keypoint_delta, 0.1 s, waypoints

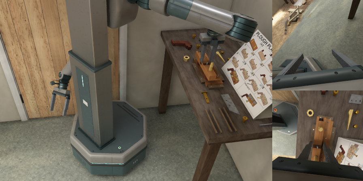R 436 940 1309, 0 100 1, 99 0 16, 48. L -498 1454 1354, -18 77 -61, -79 26 56, 128. Base. Camera 1845, 2 67 74, 100 -3 0

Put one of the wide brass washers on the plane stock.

R500450521500500498500500498 L499499499502502503501502502 B500500500
